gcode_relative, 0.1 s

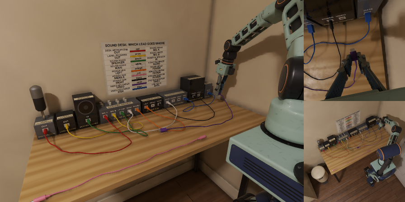R 554 -320 104, 17 2 -99, 10 -99 -1, 19. Base. Camera -136 512 437, 83 -43 -36, -46 -89 -2

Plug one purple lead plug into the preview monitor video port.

G91 G1 X19.2 Y7.0 Z-5.4 A-0.2 B0.0 C-1.0 S9.4
